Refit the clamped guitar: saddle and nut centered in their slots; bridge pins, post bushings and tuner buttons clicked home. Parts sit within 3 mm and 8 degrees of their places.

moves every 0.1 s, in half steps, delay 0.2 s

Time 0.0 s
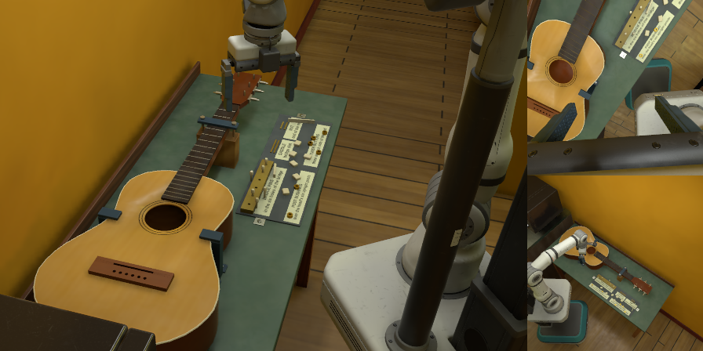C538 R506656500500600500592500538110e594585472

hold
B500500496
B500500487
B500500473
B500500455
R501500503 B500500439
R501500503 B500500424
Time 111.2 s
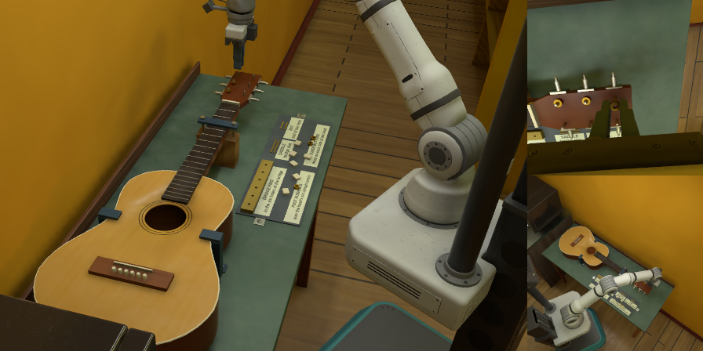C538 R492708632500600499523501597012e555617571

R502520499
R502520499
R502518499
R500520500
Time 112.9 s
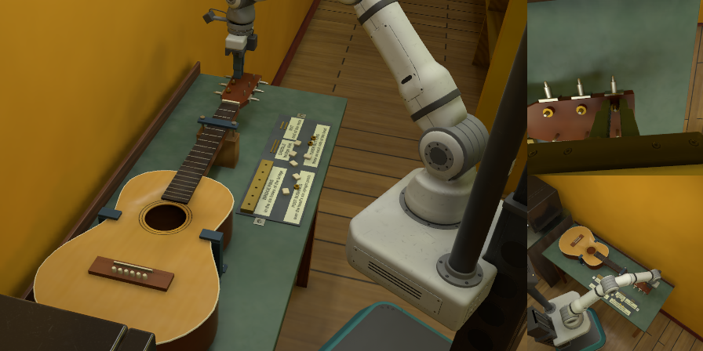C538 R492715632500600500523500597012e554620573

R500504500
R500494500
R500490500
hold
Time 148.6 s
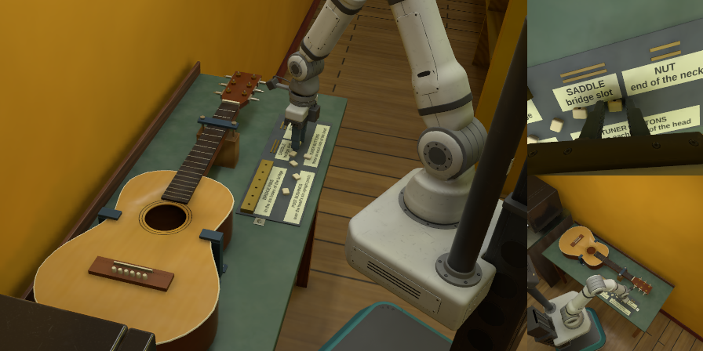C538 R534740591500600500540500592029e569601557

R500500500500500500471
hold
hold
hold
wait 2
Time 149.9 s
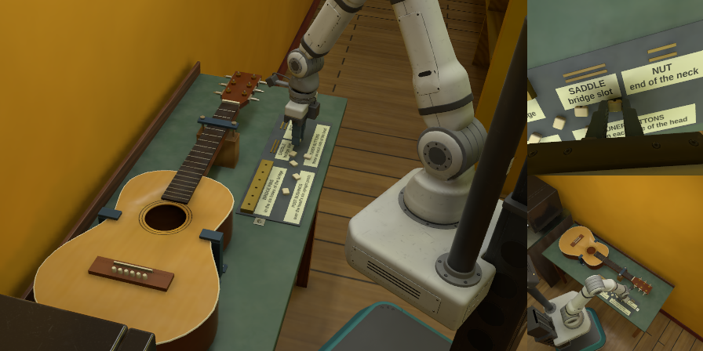C538 R533735591500600500540500592019e572599554

R451410529500488500500
R447412532500488500500
R442422533500488500500
R445462534500488500500
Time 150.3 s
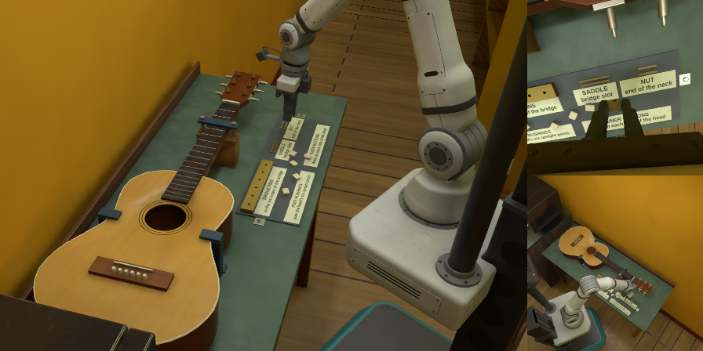C538 R524718597500600499533501594019e575596550

R450504530500488500500
R468532518500492500500
R488534507500494500500
R500522500
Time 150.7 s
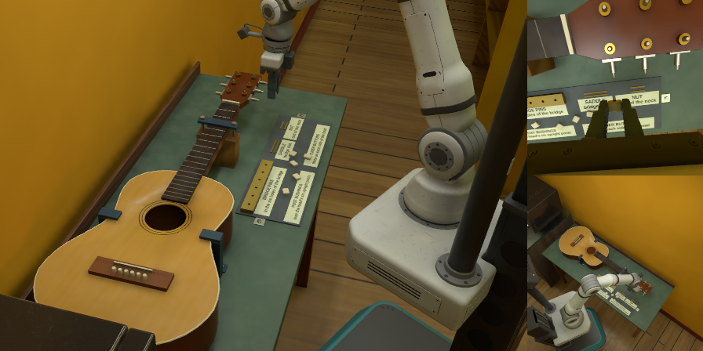C538 R513712603500600499526501597019e570599554

hold
R500502500
hold
hold
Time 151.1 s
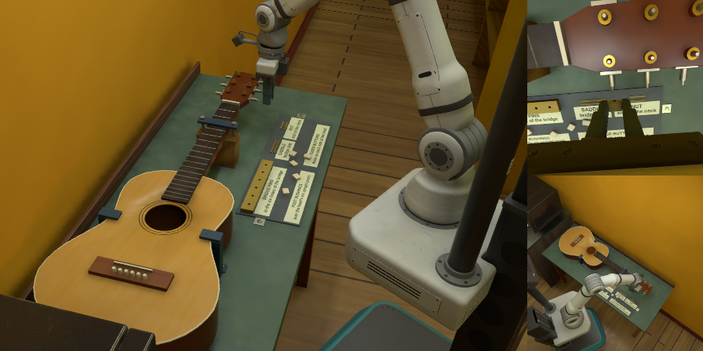C538 R513716603500600499524501597019e569600555

R491504502
R484506502
R481506502
R484500502501500502500
R485498504
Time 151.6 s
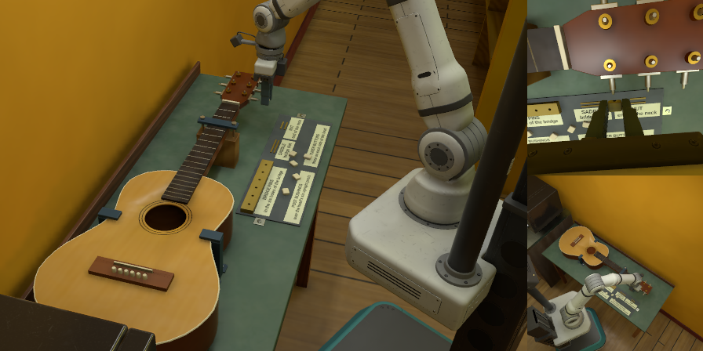C538 R511717604500600499524501597019e567601556

R485500504
hold
hold
R491500502
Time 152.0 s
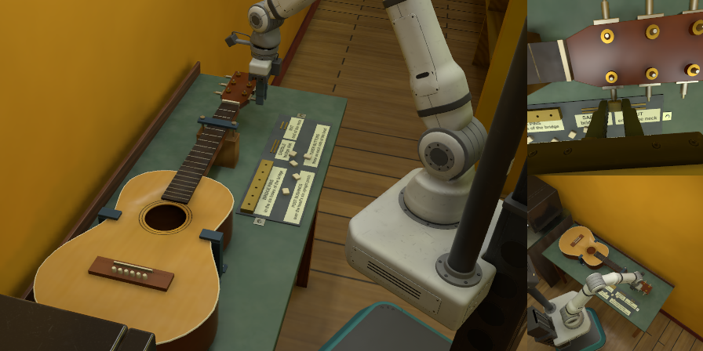C538 R508717604500600499524501597019e565602556

R487500503
R482500504
R479500506
hold
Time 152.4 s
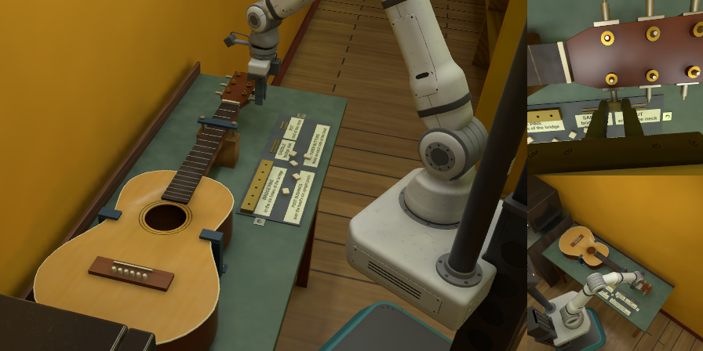C538 R508717604501600499524501597019e565603557

hold
R485500504
R490500503
R496500501
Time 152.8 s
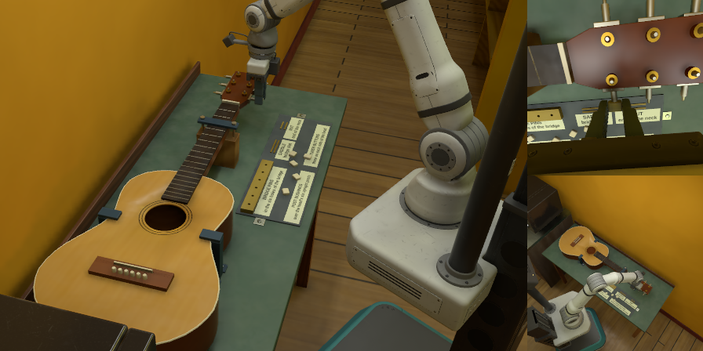C538 R508717604502600499524501597019e564603557

R500500500
R502500499
hold
hold
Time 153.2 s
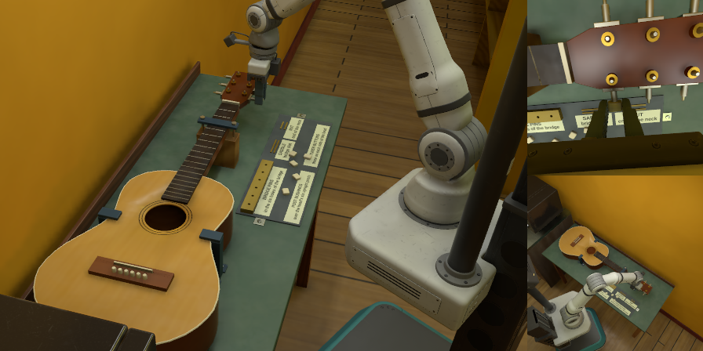C538 R508717604500600499524501597019e565602556

R503500500500500500510
R503500500500500500508
hold
R500500500
R500490500
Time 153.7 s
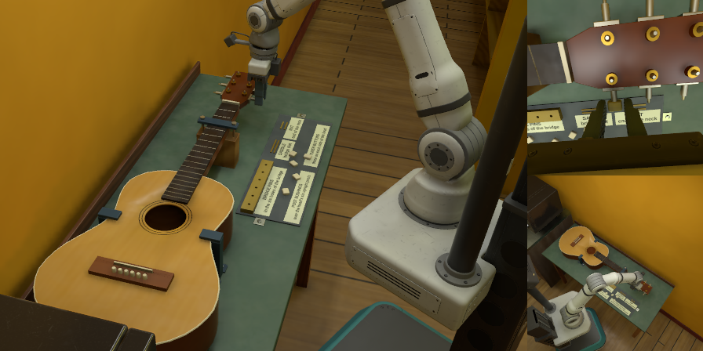C538 R508717604500600499524501597029e566602556

R500472500
R505456483500498500500
R511456450500492500500
R521474417500486500500
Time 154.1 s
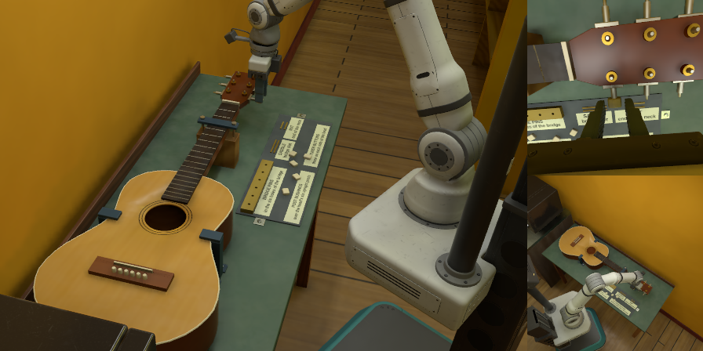C538 R508712603500600499523501597027e568600554

R529500398500482500503
R529524392500480500500
R529538392500480500500
R528544394499480498500
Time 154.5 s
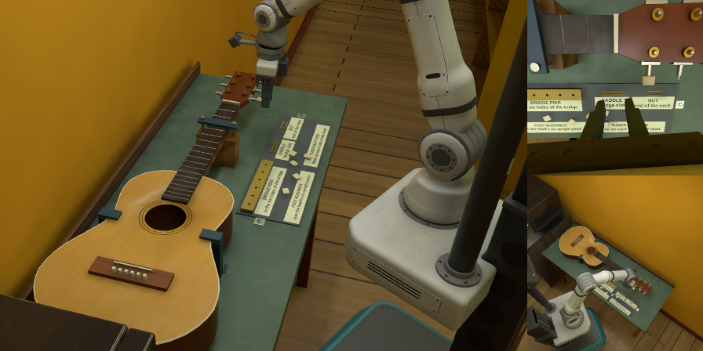C538 R513711584500600500512500599027e574594543

R529546395499480498500
R526548395498480501500
R528548394498480501500
R529548395500482500500
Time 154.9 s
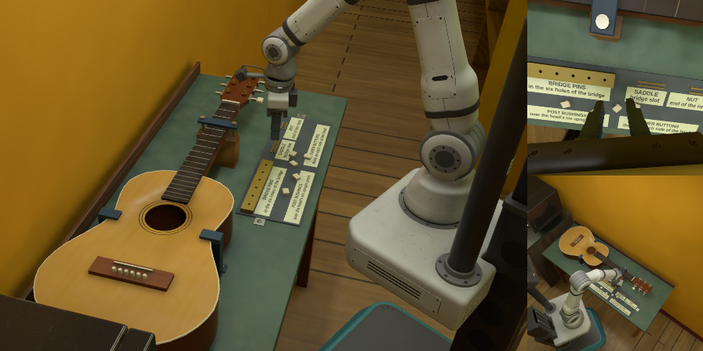C538 R519720563500600500498500600030e576592536

R529548398499482498500
R521552417497484500500
R513558449498490501500
R505556481
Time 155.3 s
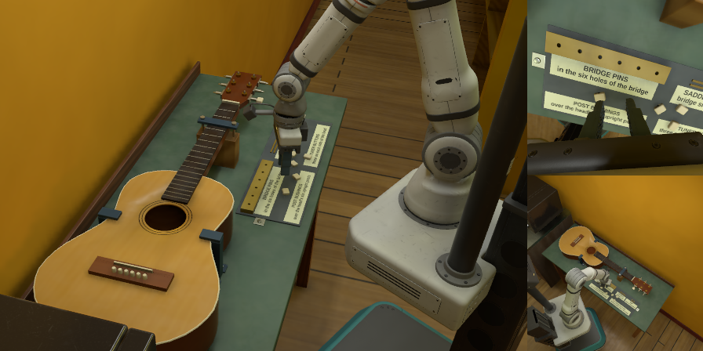C538 R524730543500600500485500599030e572592530

R502544496
R502526499
R500510500
hold
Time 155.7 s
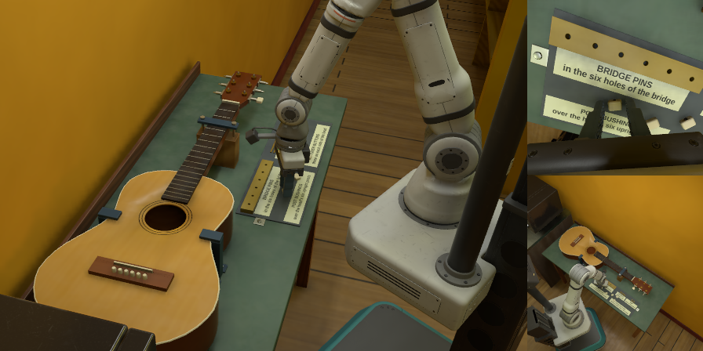C538 R525740540500600500484500599030e564596531

hold
R500500500
R500500500500500500470
hold
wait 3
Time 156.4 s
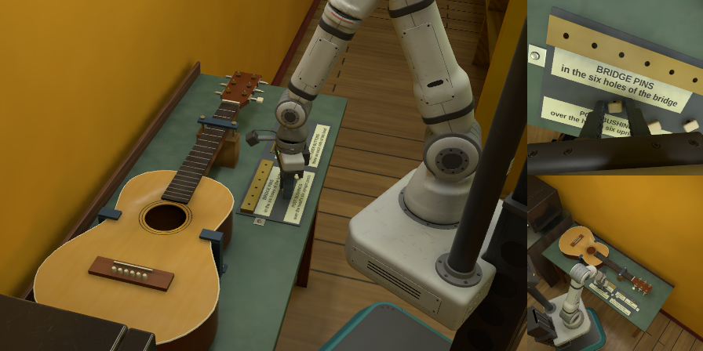C538 R525740540500600500484500599025e564596531

hold
hold
hold
R500482500
R499462508
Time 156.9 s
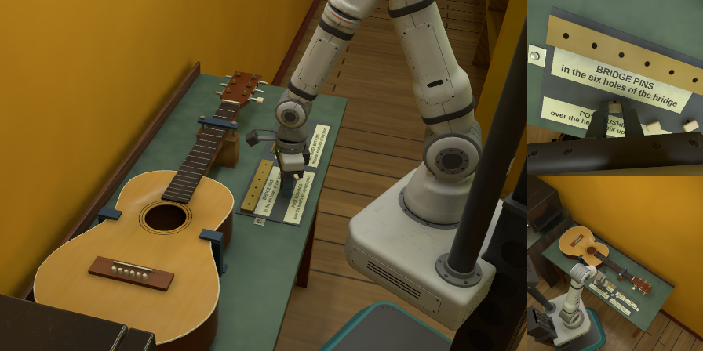C538 R525740540500600500484500599019e564596531

R496448539499506498500
R491446576499510498500
R486446598500514500500
R487448602502514499500
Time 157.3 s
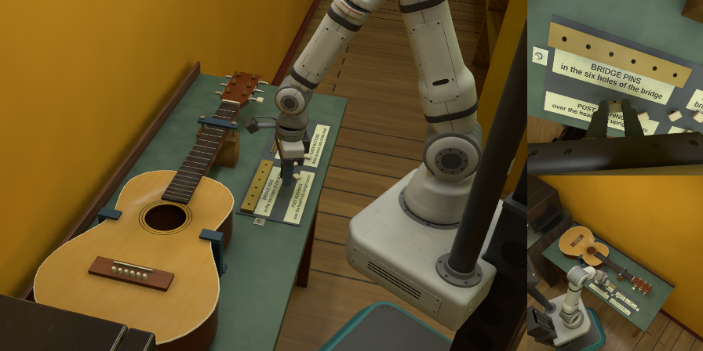C538 R524731548500600499487501599019e572593532

R487448605502516499500
R485450606502516499500
R487450605502516499500
R485450604503514500500
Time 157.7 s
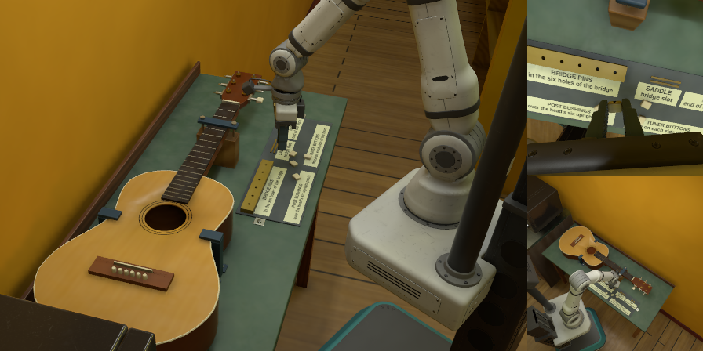C538 R521720569500600499498501600019e576592538

R485450606501514502500
R486454608500516500500
R486466611500516500500
R486480611502516499500
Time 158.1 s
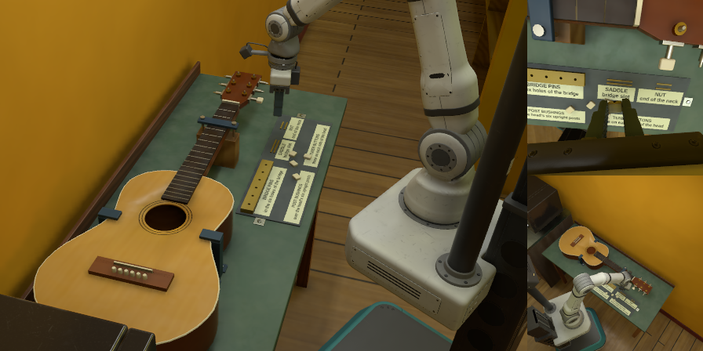C538 R518710591500600499509501600019e576594545

R487506605502516499500
R488528591502516499500
R492542555501512502500
R496542521501508502500
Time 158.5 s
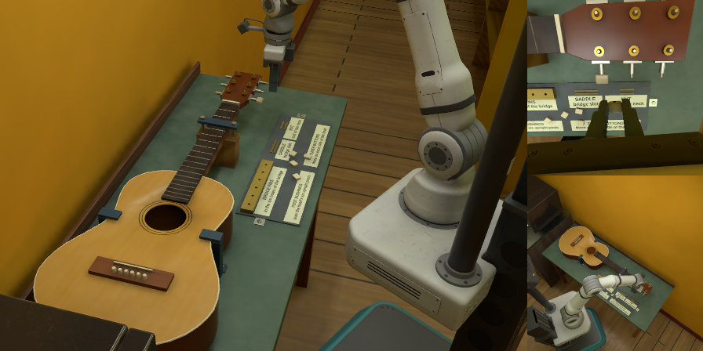C538 R515711612501600499520501598019e571600557

R500526500
R500510497500502500500
hold
hold
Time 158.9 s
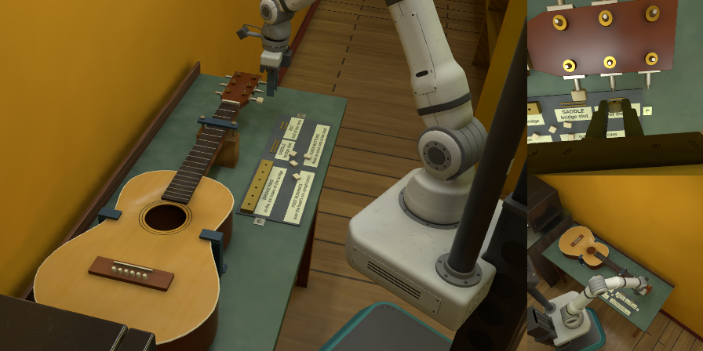C538 R515716615500600499524501597019e569603561

R500500500
R498500501
R491502502
R484506502
R482506504
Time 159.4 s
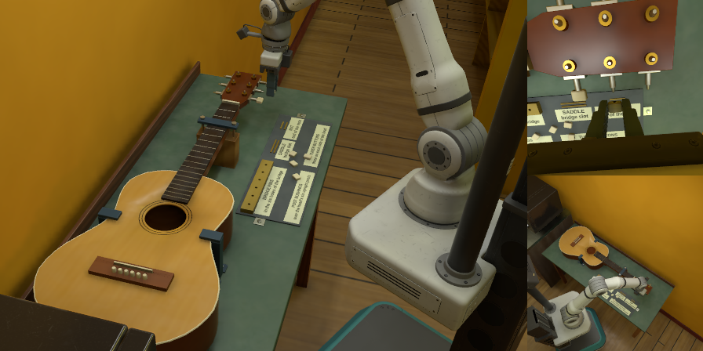C538 R514716615500600499524501597019e568603561

R484502502
R485498504
R485498504
R490500503
